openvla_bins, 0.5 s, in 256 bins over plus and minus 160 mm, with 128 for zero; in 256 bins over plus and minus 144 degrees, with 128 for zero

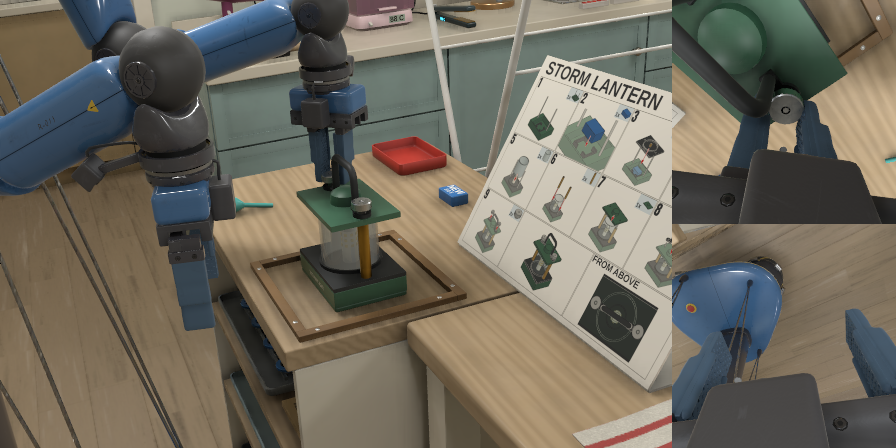R -135 66 817, 9 91 40, 10 39 -92, 94. L -3 -72 1147, 8 91 40, -88 -13 47, 25. Base. Camera 539, -8 -91 -40

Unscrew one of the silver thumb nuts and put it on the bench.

128 128 128 128 128 128 255 121 129 128 124 79 106 42 128 128 128
